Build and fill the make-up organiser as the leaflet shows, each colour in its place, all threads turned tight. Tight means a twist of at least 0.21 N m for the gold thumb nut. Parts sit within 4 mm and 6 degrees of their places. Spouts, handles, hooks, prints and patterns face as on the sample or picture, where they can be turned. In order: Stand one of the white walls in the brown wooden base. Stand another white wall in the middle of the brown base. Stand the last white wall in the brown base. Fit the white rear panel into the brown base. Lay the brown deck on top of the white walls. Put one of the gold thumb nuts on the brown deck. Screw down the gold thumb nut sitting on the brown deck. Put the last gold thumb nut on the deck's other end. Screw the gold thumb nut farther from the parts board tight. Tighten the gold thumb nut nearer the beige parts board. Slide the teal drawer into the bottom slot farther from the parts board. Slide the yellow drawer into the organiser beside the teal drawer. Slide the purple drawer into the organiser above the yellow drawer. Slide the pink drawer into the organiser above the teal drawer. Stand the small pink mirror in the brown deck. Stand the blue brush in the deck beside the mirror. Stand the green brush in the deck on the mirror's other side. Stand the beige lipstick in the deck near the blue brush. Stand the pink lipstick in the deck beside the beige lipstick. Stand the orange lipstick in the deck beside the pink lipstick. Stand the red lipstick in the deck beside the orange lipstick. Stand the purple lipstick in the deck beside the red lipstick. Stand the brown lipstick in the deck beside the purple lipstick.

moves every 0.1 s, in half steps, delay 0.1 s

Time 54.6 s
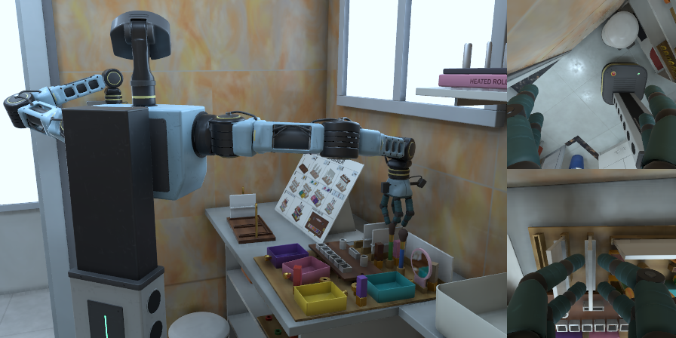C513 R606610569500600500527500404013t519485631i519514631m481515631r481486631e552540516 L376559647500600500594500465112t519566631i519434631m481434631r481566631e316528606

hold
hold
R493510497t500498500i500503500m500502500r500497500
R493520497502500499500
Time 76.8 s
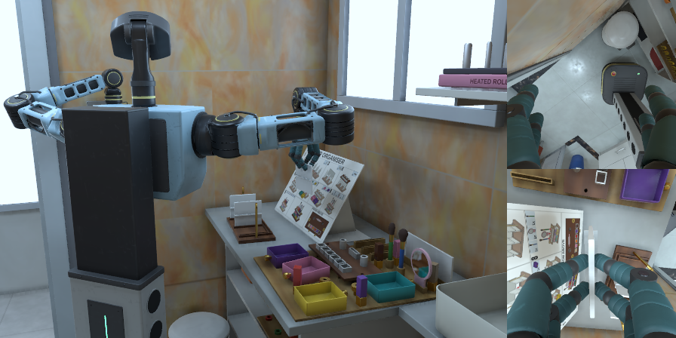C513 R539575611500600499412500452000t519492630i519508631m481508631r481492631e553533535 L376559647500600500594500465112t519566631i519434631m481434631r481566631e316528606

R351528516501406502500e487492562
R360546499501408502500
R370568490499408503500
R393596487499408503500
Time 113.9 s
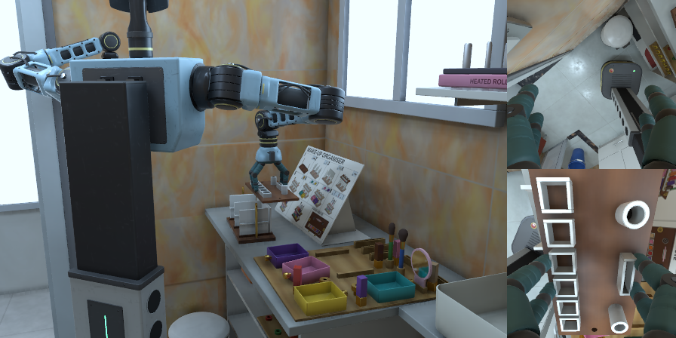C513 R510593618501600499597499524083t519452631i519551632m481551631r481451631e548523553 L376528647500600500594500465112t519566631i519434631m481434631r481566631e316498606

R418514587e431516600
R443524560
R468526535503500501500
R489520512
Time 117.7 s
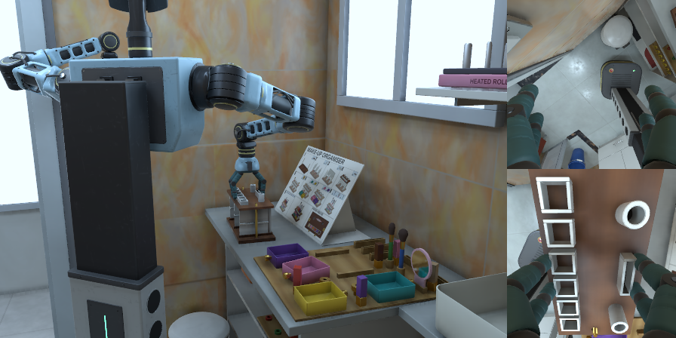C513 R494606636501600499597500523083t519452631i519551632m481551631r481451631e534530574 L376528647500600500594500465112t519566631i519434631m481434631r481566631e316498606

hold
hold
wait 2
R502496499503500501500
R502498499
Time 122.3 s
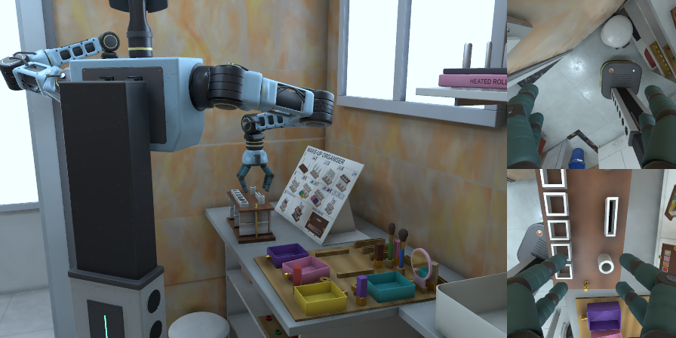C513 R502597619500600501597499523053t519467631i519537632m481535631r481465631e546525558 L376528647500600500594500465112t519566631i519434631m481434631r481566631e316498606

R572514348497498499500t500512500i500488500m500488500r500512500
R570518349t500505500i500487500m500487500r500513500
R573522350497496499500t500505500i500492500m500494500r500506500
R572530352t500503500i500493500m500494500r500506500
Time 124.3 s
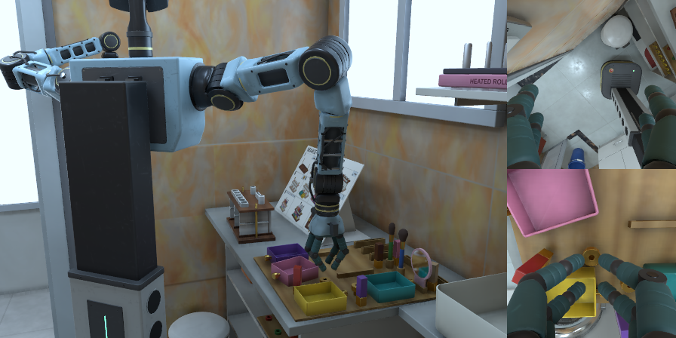C513 R547620519500600501597499526014t519485631i519515631m481515631r481485631e539495489 L376528647500600500594500465112t519566631i519434631m481434631r481566631e316497606

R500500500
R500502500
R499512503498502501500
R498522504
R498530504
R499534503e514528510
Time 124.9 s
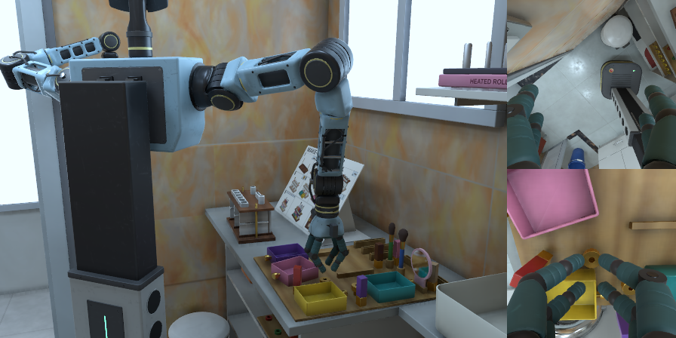C513 R547622519500600500597500525014t519485631i519515631m481515631r481485631e540497490 L376528647500600500594500465112t519566631i519434631m481434631r481566631e316497606

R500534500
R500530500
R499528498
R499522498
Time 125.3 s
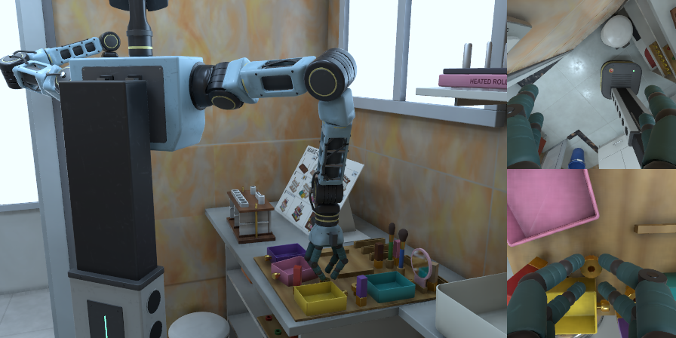C513 R547628520500600500597500525014t519485631i519515631m481515631r481485631e542502493 L376528647500600500594500465112t519566631i519434631m481434631r481566631e316497606

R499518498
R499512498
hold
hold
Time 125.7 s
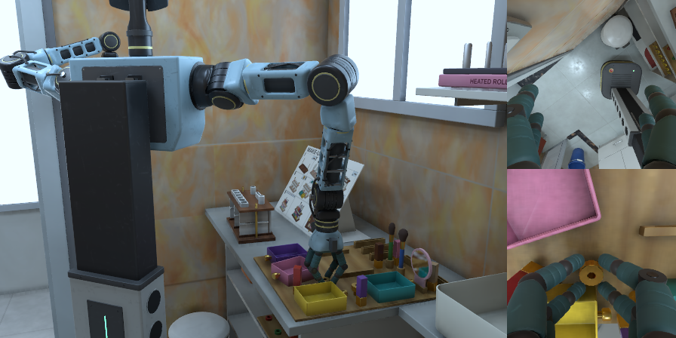C513 R547631520500600500597500525014t519485631i519515631m481515631r481485631e544504495 L376528647500600500594500465112t519566631i519434631m481434631r481566631e316497606

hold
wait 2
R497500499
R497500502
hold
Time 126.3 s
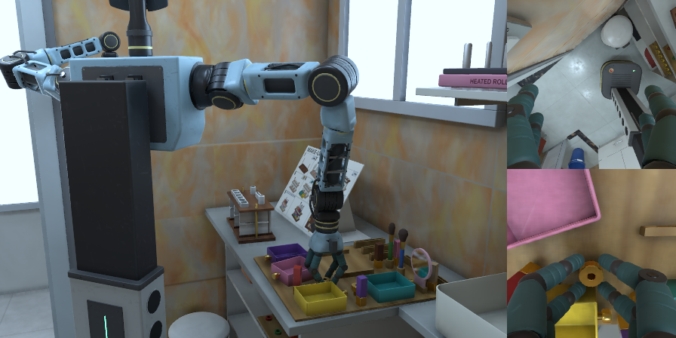C513 R547632520500600500597500525014t519485631i519515631m481515631r481485631e544504495 L376528647500600500594500465112t519566631i519434631m481434631r481566631e316497606

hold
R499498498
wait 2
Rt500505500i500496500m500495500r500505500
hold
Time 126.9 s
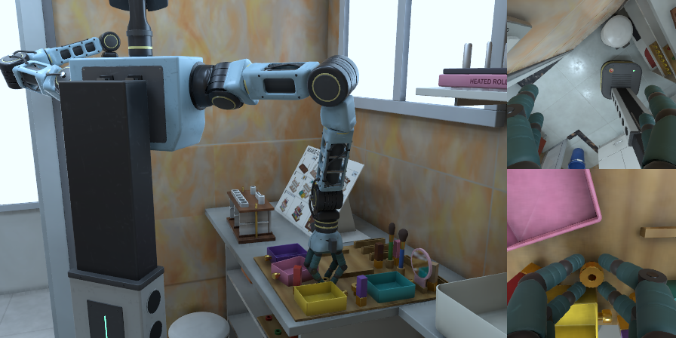C513 R546632520500600500597500525014t519485631i519515631m481515631r481485631e544504495 L376528647500600500594500465112t519566631i519434631m481434631r481566631e316497606

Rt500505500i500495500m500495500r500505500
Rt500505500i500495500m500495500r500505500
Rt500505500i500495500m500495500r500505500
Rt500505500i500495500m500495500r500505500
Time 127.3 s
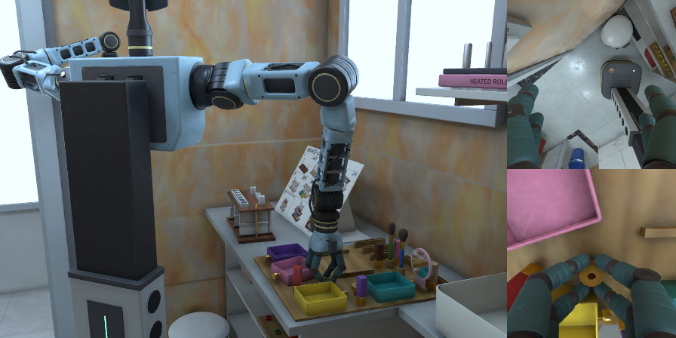C513 R546632520500600500597500525002t519492631i519510631m481509631r481491631e544504495 L376528647500600500594500465112t519566631i519434631m481434631r481566631e316497606

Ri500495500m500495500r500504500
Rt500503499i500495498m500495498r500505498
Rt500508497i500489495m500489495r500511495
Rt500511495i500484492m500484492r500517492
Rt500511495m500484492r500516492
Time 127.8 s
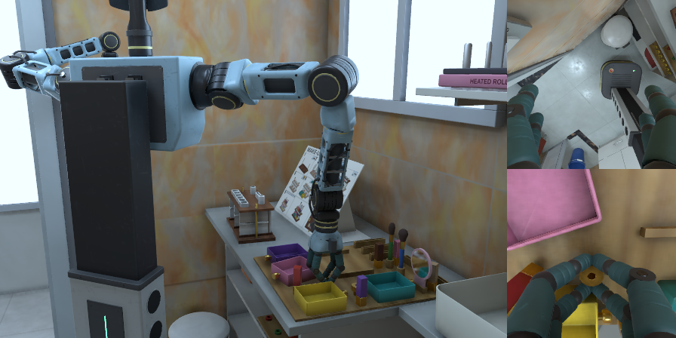C513 R546632520500600500597500525000t519494631i519507631m481507631r481494631e544504495 L376528647500600500594500465112t519566631i519434631m481434631r481566631e316497606

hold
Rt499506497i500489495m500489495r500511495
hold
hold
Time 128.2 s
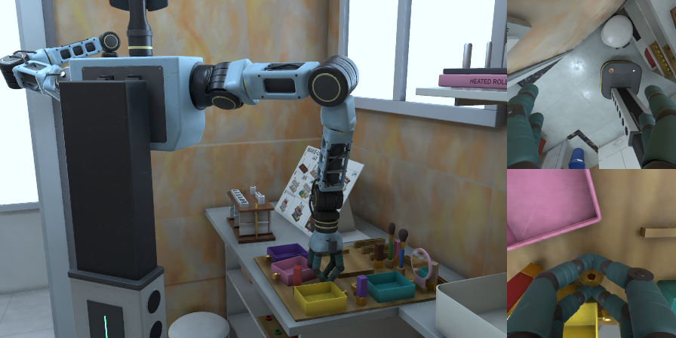C513 R546632520500600500597500525000t520498630i519504630m481503630r481497630e544504495 L376528647500600500594500465112t519566631i519434631m481434631r481566631e316497606

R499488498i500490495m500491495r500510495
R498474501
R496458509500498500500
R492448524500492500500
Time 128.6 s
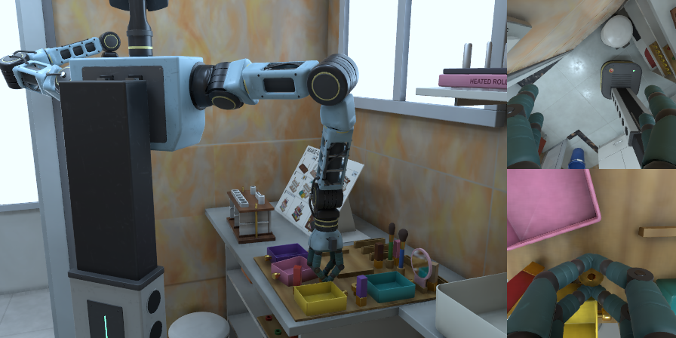C513 R546630520500600500597500525000t520498630i519504630m481503630r481497631e543503494 L376528647500600500594500465112t519566631i519434631m481434631r481566631e316497606

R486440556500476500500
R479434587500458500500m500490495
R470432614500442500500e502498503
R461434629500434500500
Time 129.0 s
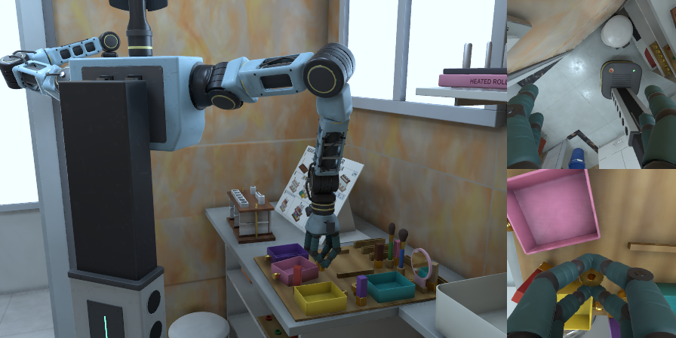C513 R545620528500600500593500536000t520498630i519504630m481503630r481497630e541499491 L376528647500600500594500465112t519566631i519434631m481434631r481566631e316497606

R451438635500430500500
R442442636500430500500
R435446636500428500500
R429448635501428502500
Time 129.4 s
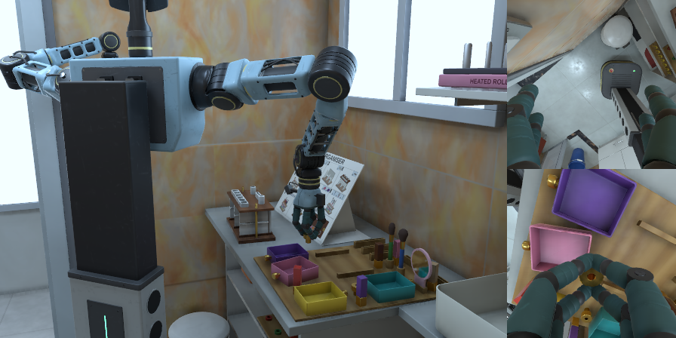C513 R537610551500600499572500570000t520498630i519504630m481503630r481497631e544502496 L376528647500600500594500465112t519566631i519434631m481434631r481566631e316497606

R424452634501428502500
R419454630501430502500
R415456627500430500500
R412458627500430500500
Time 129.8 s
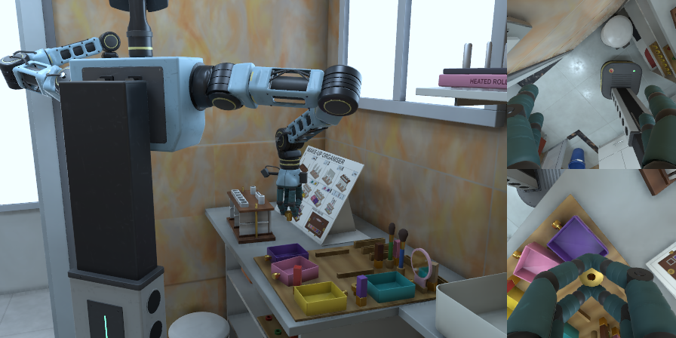C513 R525601574500600499537501593000t520498630i519504630m481503630r481497631e551512511 L376528647500600500594500465112t519566631i519434631m481434631r481566631e316497606

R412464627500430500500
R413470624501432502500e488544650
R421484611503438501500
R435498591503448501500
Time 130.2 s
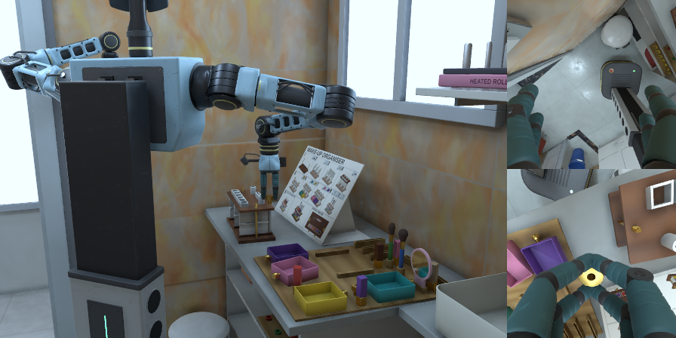C513 R511595596500600498496502600000t520498630i519504630m481503630r481497631e552522535 L376528647500600500594500465112t519566631i519434631m481434631r481566631e316497606

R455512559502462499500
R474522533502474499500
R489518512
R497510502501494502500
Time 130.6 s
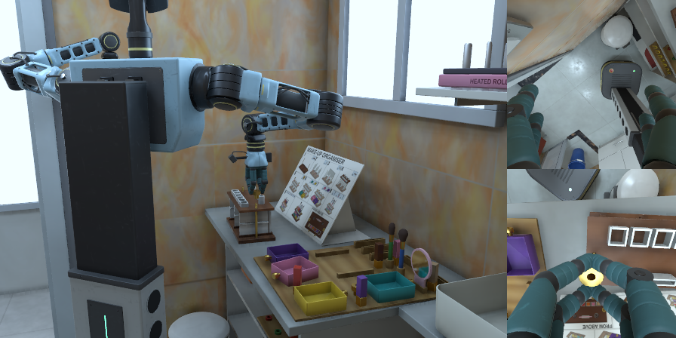C513 R502596609501600499471502596000t520498630i519504630m481503630r481497631e548526551 L376529647500600500594500465112t519566631i519434631m481434631r481566631e316498606

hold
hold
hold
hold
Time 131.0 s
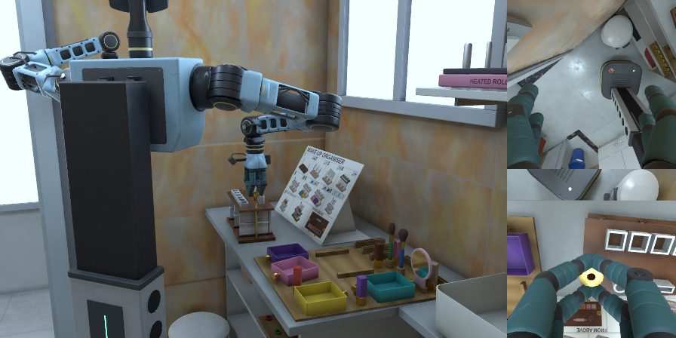C513 R501597610501600499468501595000t520498630i519504630m481503630r481497631e548527552 L376528647500600500594500465112t519566631i519434631m481434631r481566631e316498606

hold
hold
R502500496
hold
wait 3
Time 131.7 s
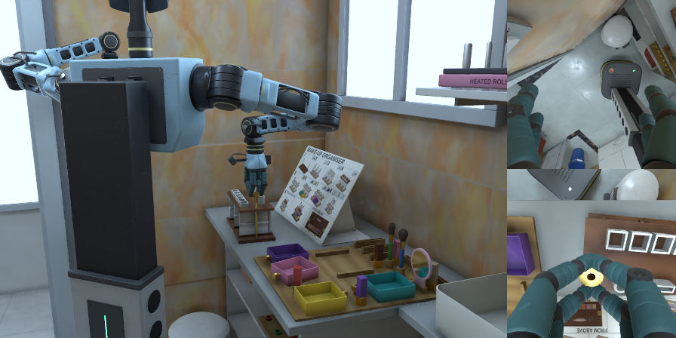C513 R501598609500600499468501595000t520498630i519504630m481503630r481497631e548527551 L376528647500600500594500465112t519566631i519434631m481434631r481566631e316498606

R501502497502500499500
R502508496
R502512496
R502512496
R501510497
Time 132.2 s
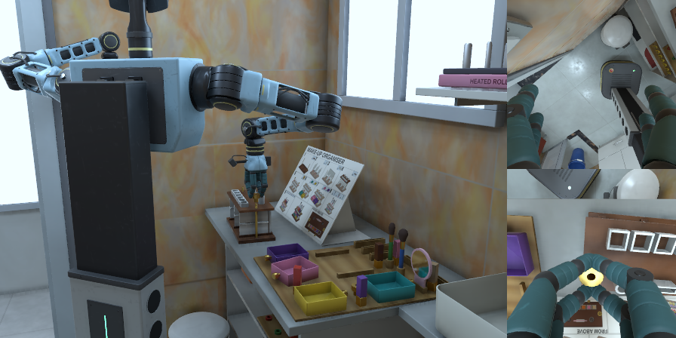C513 R502599609501600499468501595000t520498630i519504630m481503630r481497631e548527551 L376528647500600500594500465112t519566631i519434631m481434631r481566631e316498606

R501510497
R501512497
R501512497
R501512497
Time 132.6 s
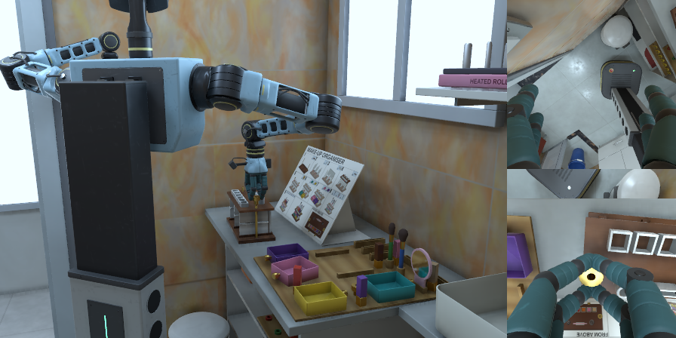C513 R502601609501600500468501595000t520498630i519504630m481503630r481497631e548528551 L376528647500600500594500465112t519566631i519434631m481434631r481566631e316498606

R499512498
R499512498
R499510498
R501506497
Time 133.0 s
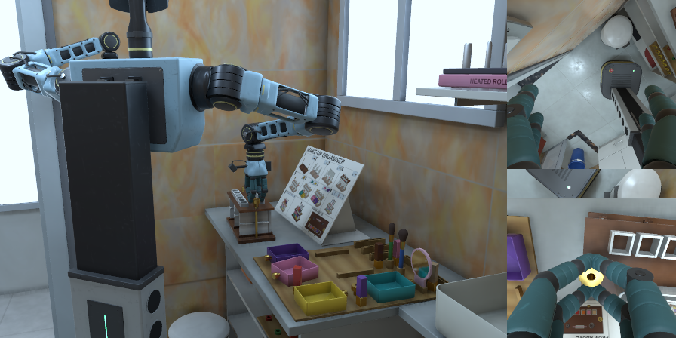C513 R502603609501600499468501595000t520498630i519504630m481503630r481497631e547529551 L376528647500600500594500465112t519566631i519434631m481434631r481566631e316498606

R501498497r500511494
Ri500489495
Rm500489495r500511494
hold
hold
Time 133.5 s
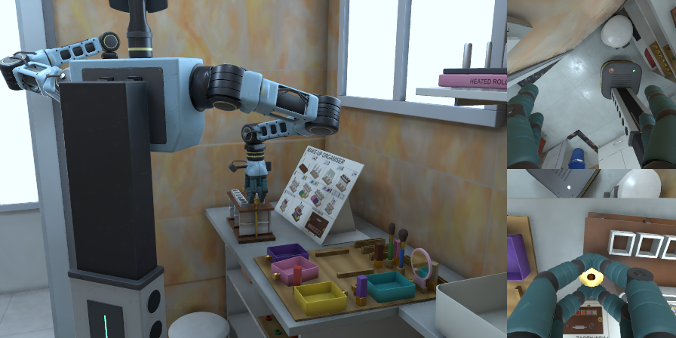C513 R502603609501600500468501595000t520498630i519504630m481503630r481497630e547529551 L376528647500600500594500465112t519566631i519434631m481434631r481566631e316498606

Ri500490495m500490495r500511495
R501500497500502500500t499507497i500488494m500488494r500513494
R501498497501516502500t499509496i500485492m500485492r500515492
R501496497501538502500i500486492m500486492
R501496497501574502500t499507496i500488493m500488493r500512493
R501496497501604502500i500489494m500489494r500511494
